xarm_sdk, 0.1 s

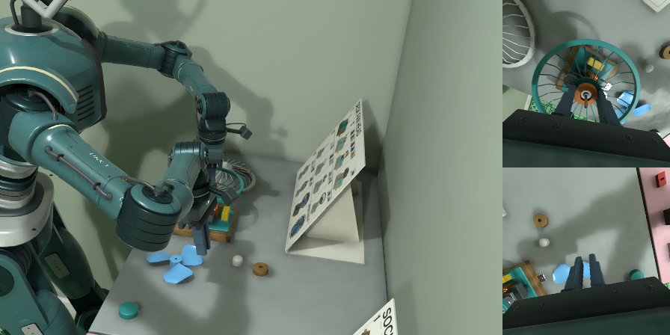R 373 -174 112, 16 -7 -98, -39 -92 0, 13. L 404 79 121, 0 0 -100, -1 -100 0, 39. Base. Camera 274 -1269 882, 15 87 -46, 99 -13 8
right.set_servo_cartesian([373.2, -174.0, 112.4, 179.9, -10.2, -22.7])
right.set_gripper_position(98)
left.set_servo_cartesian([403.8, 79.3, 120.8, 180.0, -0.1, -0.5])
left.set_gripper_position(301)
base.move(0.0, 0.0, 0.0)

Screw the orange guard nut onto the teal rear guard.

right.set_servo_cartesian([373.4, -173.9, 112.3, 179.9, -10.2, -22.7])
left.set_servo_cartesian([403.6, 80.2, 119.0, 180.0, -0.1, -24.5])
left.set_gripper_position(274)
base.move(-0.1, 0.2, 0.0)
